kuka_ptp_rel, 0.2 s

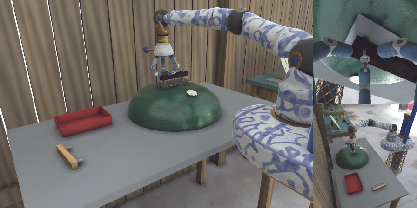R joints 23 75 81 58 107 -93 -55, 656 58 192, -2 -2 -100, -2 -100 2, 37, tips 0 -27 133, 24 13 133, -23 13 133. Torso joints 562. Base. Camera -258 720 481, 78 -52 -36, -56 -82 -3

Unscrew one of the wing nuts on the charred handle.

PTP_REL {A1 -0.20, A2 -1.13, A3 -1.94, A4 0.41, A5 1.46, A6 1.11, A7 24.56}
GRIP(37.8)
